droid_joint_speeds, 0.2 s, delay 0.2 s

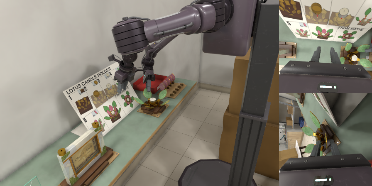R joints 67 11 -117 41 -36 56 -87, 491 -2 75, -36 69 -63, 53 -40 -75, 30. L joints 85 65 -102 116 -61 -24 -44, 480 260 222, 35 -1 -94, 0 -100 0, 30. Torso joints 879. Base. Camera -143 982 713, 51 -71 -48, -84 -54 -9

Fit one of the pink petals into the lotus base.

[0.13, 0.98, 0.51, 1.22, -0.32, -1.13, 0.09, 0.78, 0.00, 0.01, 0.00, 0.01, 0.00, -0.01, 0.00, 0.72, 0.000, 0.000, 0.000, 0.00]
